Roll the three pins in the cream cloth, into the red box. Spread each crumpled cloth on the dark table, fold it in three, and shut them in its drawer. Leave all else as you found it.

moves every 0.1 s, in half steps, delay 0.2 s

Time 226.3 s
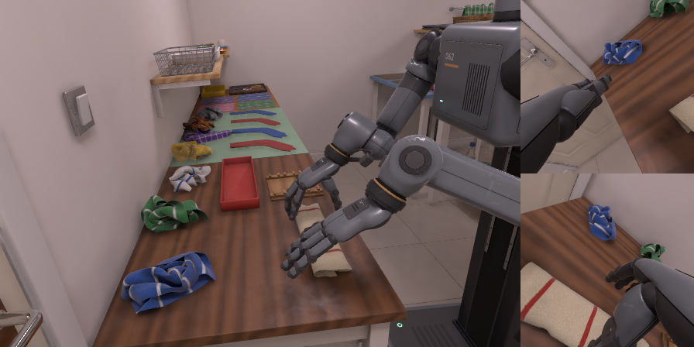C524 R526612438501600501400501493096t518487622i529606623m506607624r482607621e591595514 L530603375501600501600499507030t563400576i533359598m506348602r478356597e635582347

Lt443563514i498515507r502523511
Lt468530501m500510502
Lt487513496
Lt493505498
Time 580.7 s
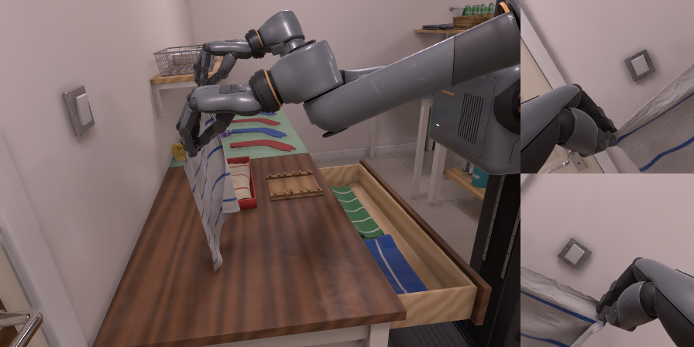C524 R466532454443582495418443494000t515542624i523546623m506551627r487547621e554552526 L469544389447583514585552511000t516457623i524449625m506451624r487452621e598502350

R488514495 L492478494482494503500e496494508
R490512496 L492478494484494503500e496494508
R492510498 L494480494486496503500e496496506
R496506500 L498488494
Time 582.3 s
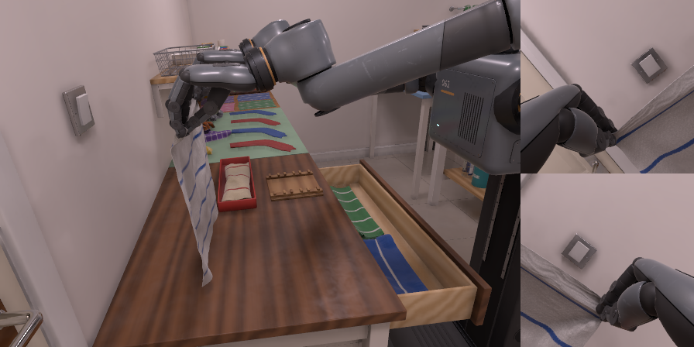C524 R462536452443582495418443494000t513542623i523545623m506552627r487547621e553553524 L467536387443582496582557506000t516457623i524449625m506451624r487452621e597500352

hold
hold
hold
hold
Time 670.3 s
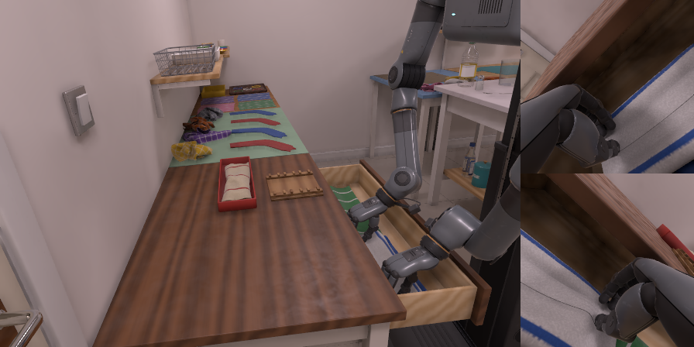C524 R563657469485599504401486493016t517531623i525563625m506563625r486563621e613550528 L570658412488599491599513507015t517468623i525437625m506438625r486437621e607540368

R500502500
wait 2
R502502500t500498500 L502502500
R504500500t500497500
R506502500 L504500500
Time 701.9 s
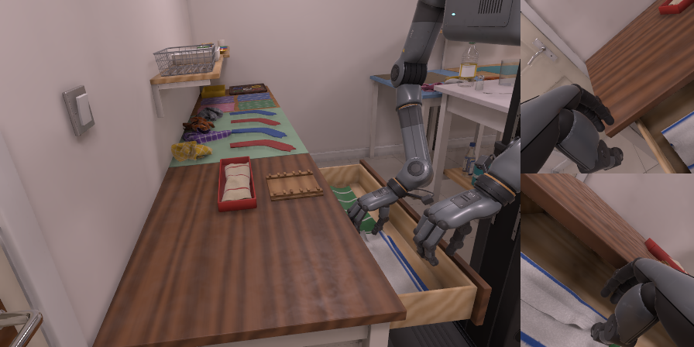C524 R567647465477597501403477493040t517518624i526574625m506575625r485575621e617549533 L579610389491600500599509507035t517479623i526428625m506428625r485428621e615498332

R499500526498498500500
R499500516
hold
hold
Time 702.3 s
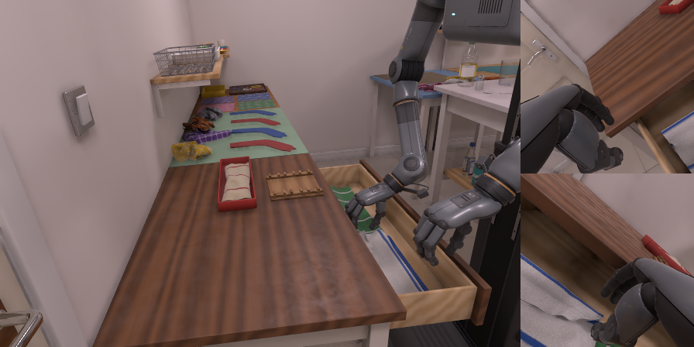C524 R567647472477597499403477492040t517518624i526574625m506575625r485575621e617547539 L579610389491600500599509507035t517479623i526428625m506428625r485428621e615498332

hold
R500504498
R500508498e492502492
R498510498
R498510498
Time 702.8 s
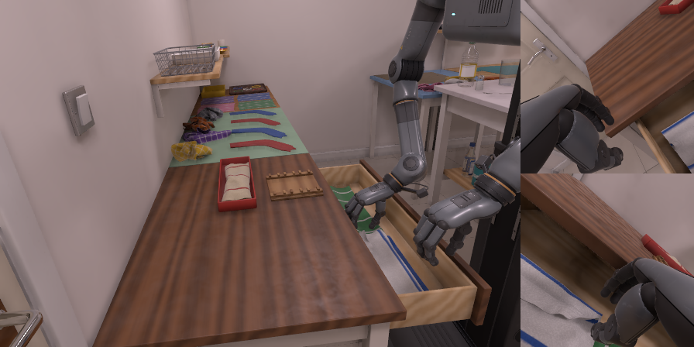C524 R567647472477597499403477492040t517518624i526574625m506575625r485575621e617546539 L579610389491600500599509507035t517479623i526428625m506428625r485428621e615498332

R500510496
R500510496500502500500
R498510496
R500510498
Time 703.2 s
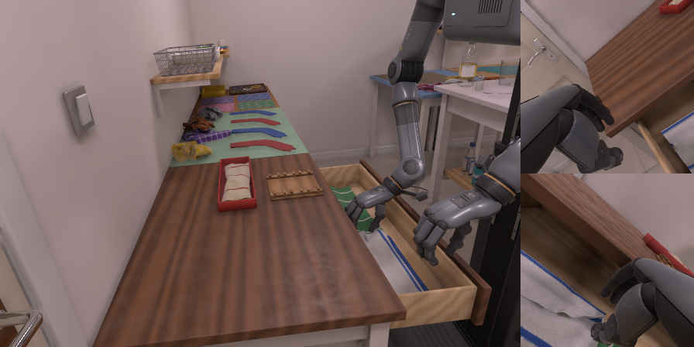C524 R567649472477597499403477492040t517518624i526574625m506575625r485575621e616547537 L579610389491600500599509507035t517479623i526428625m506428625r485428621e615498332

R500510498
R500510498
R498508498498500500500
R498506498
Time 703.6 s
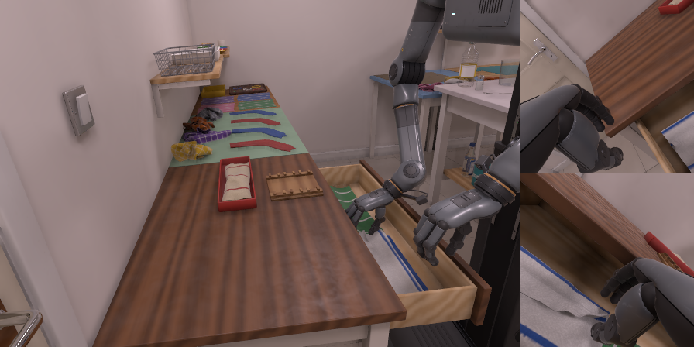C524 R566652471477597499403477493040t517518624i526574625m506575625r485575621e616548535 L579610389491600500599509507035t517479623i526428625m506428625r485428621e615498332

hold
hold
hold
hold
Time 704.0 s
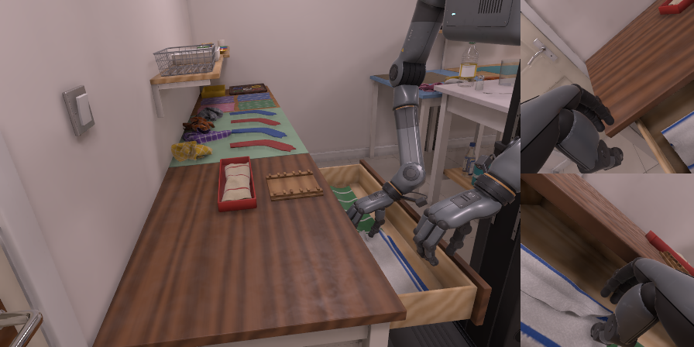C524 R566653470477597498403477493040t517518624i526574625m506575625r485575621e616548533 L579610389491600500599509507035t517479623i526428625m506428625r485428621e615498332

Rt500504500i500496500m500497500r500497500
Rt500507500i499494500m500495500r500495500
Ri499494500m500495500r500495500
Rt500505500i499493500m500494500r500495500
Rt500505500i499493500m500494500r500495500
Rt500505500i499493500m500494500r500494500
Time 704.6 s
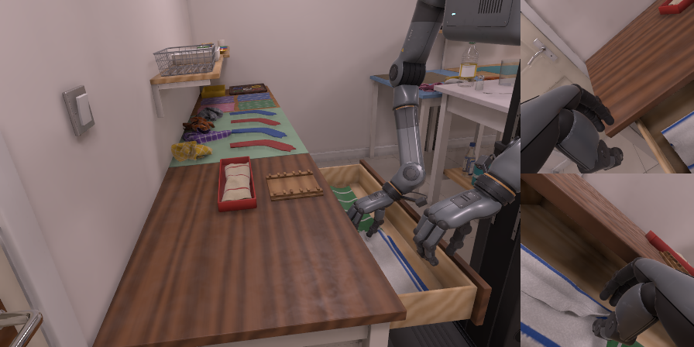C524 R566653470477597498403477493028t517525624i525568625m506570625r485570621e616548533 L579610389491600500599509507035t517479623i526428625m506428625r485428621e615498332

Rt500505500i499493500m500494500r500494500
Rt500505500i499493500m500494500r501494500
Rt500505500i499493500m500494500r501494500
Rt500505500i499493499m500494500r501494500
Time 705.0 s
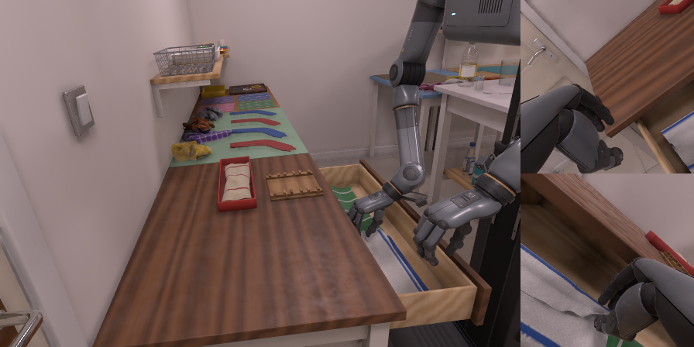C524 R566653470477597498403477493016t517530624i525560625m506563625r486564621e616548533 L579610389491600500599509507035t517479623i526428625m506428625r485428621e615498332

Rt500506500m500494500r501494500
Rt500506500i499494499m500494500r501494500
Rt500506499m500494499r501494500
Rt500508499m500493499r501494499
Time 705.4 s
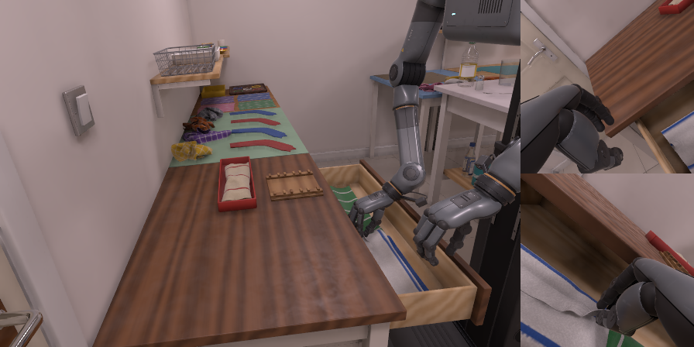C524 R566653470477597498403477493001t517536624i524552625m506555625r487555621e616548533 L579610389491600500599509507035t517479623i526428625m506428625r485428621e615498332

Rt501509497i500495498m500497498r500495499
Rt502519494i499489496m500494497
Rt503527489i499484493m500491495
Rt503529488i499482492
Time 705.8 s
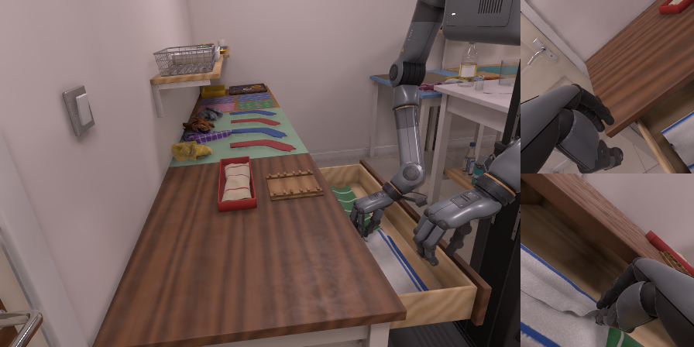C524 R566653470477597498403477493000t517536625i524553626m506553626r487549621e616548533 L579610389491600500599509507035t517479623i526428625m506428625r485428621e615498332

Ri499483493
hold
R498502500
hold
R498502502
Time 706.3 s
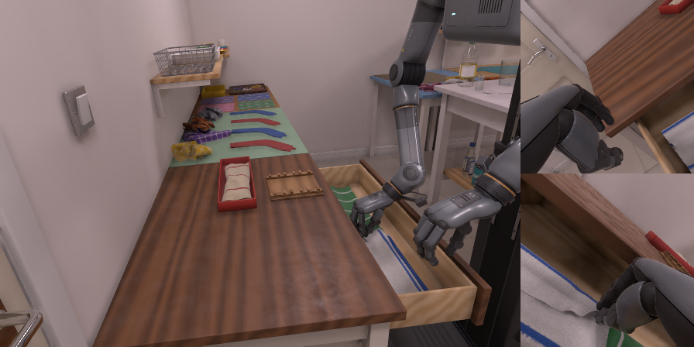C524 R566653470477597498403477493000t517536625i524550625m506554626r487548621e616548533 L579610389491600500599509507035t517479623i526428625m506428625r485428621e615498332

hold
R498500500
R498500500
R498502500
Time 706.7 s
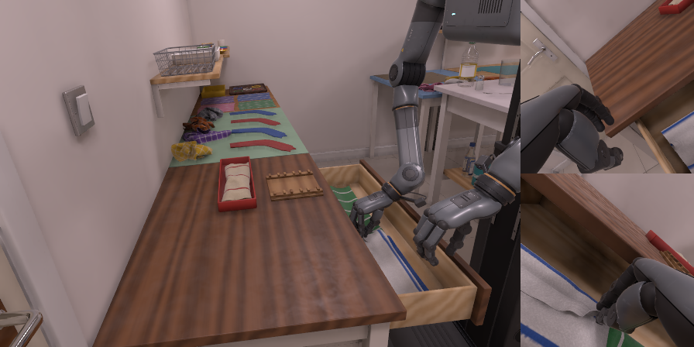C524 R566653471477597498403477493000t517536625i524550625m506554626r487548621e615548533 L579610389491600500599509507035t517479623i526428625m506428625r485428621e615498332

R498502500500500498500
R498500500
R498500500
R498502500
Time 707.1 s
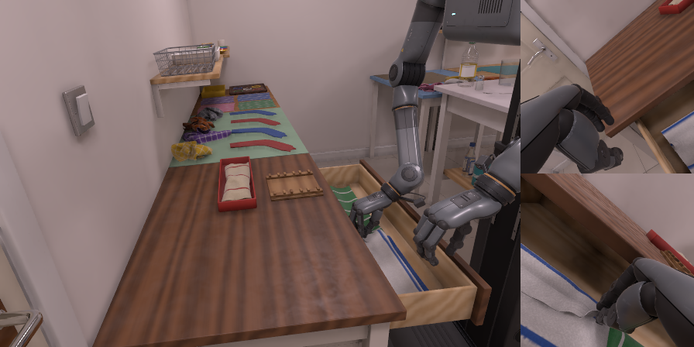C524 R565654471478598498403478493000t517536625i524550625m506554626r487548621e615548533 L579610389491600500599509507035t517479623i526428625m506428625r485428621e615498332

hold
hold
R500500500
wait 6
R498498500
R498496502502500502500
R496492502502500504500
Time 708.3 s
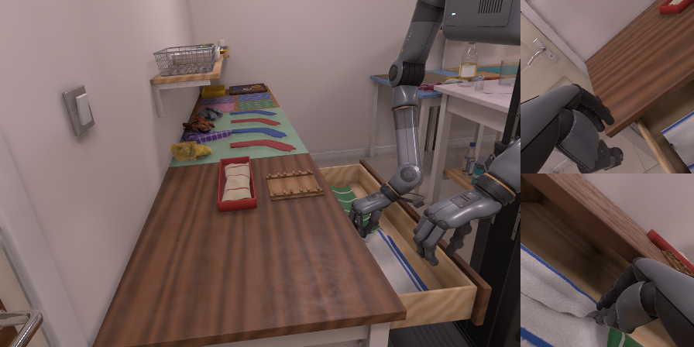C524 R565654471478598498403478493000t517536625i524550625m506554626r487548621e615548533 L579610389491600500599509507035t517479623i526428625m506428625r485428621e615498332

R496490502500500504500
R496490504500500504500
R496490506
R498490504500500502500
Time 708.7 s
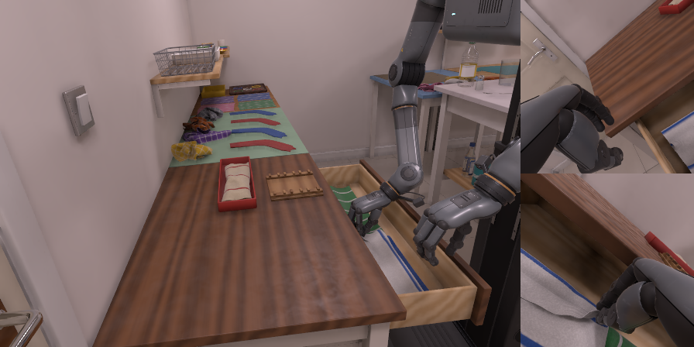C524 R564652471476597499403476493000t517536625i524550625m506554626r487548621e615548533 L579610389491600500599509507035t517479623i526428625m506428625r485428621e615498332

R500490502
R500490502500500502500
R500488504500500504500
R500488504
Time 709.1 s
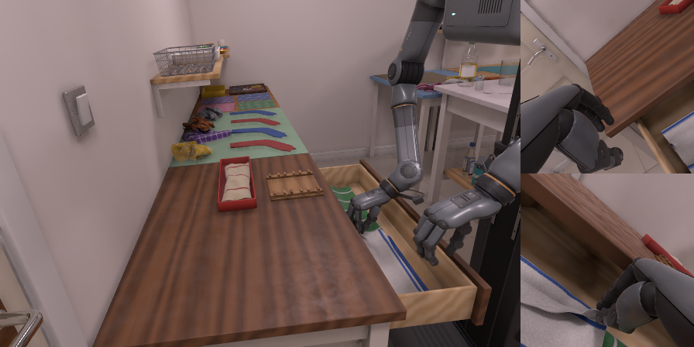C524 R563650472475597499404475493000t517536625i524550625m506554626r487548621e615548535 L579610389491600500599509507035t517479623i526428625m506428625r485428621e615498332

R500490504
R500490502
R502490502
R502492502500500502500
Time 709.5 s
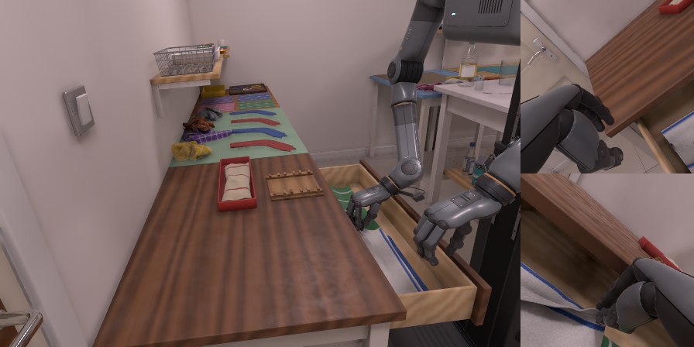C524 R563648472473596499404473493000t517536625i524550625m506554626r487548621e615547537 L579610389491600500599509507035t517479623i526428625m506428625r485428621e615498332

hold
R500498500
hold
hold
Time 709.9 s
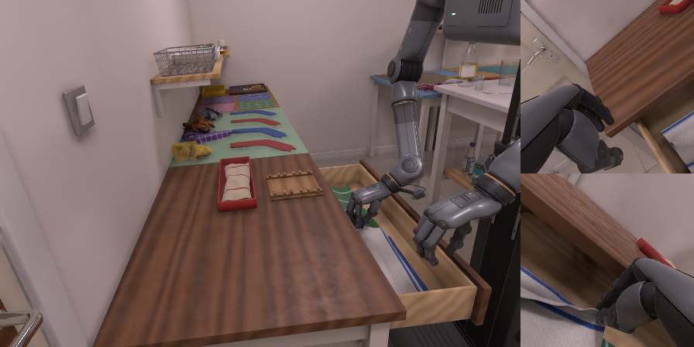C524 R564646473472596499404472493000t517536625i524550625m506554626r487548621e616546539 L579610389491600500599509507035t517479623i526428625m506428625r485428621e615498332

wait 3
R500496502
R500492502
R500490504
R500490504
R500490506
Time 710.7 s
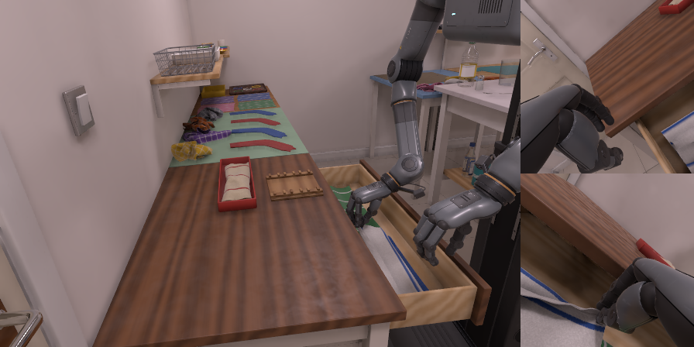C524 R564645473472596499404472493000t517536625i524550625m506554626r487548621e616546539 L579610389491600500599509507035t517479623i526428625m506428625r485428621e615498332

R500490506
R500490504e491492512
R500488504498500498500e491492512
R498490504e497494512
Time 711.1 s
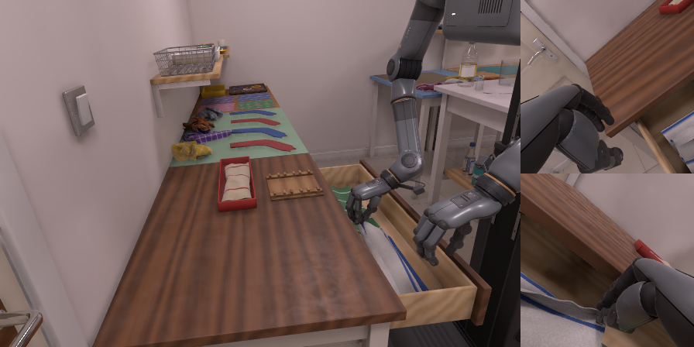C524 R564643474472596499404472493000t517536625i524550625m506554626r487548621e616545542 L579610389491600500599509507035t517479623i526428625m506428625r485428621e615498332

R500492504
R500492504
hold
hold
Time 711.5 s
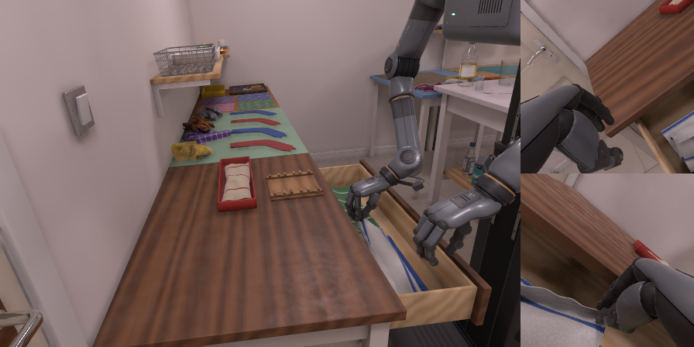C524 R563641475473596498404473493000t517536625i524550625m506554626r487548621e615544544 L579610389491600500599509507035t517479623i526428625m506428625r485428621e615498332

hold
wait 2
L499506516t500504500i500496500m500496500r500496500e488514507
L499514530500500502500e483530513
L496520540e481540519
